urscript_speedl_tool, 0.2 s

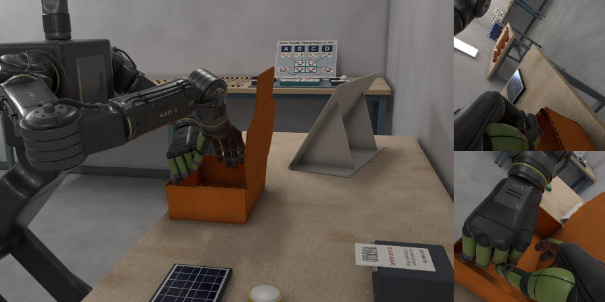R -31 313 1015, 1 100 -1, 23 0 97, 55, tips 64 54 113, 25 125 113, 4 122 125, -15 106 122, -33 93 106. L -96 357 1056, 25 94 -24, 27 17 95, 0, tips 33 -65 100, 20 -42 63, 6 -41 64, -10 -36 57, -22 -37 55. Base. Camera 434, -1 25 97, 100 2 0

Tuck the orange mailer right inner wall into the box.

speedl(in_tool([-0.004, -0.003, 0.002, 0.00, 0.00, 0.00]), a=5) # right
rq_move(188) # right
set_thumb([-0.064, 0.079, -0.064]) # right
set_index([0.001, 0.003, -0.005]) # right
set_middle([0.001, 0.028, -0.025]) # right
set_ring([-0.001, 0.026, -0.018]) # right
set_little([-0.008, 0.051, -0.046]) # right
speedl(in_tool([-0.002, -0.003, 0.003, 0.00, 0.00, 0.00]), a=5) # left
rq_move(255) # left
set_thumb([0.000, 0.000, 0.000]) # left
set_index([0.000, 0.000, 0.000]) # left
set_middle([0.000, 0.000, 0.000]) # left
set_ring([0.000, 0.000, 0.000]) # left
set_little([0.000, 0.000, 0.000]) # left
set_base([0.000, 0.000, 0.00])
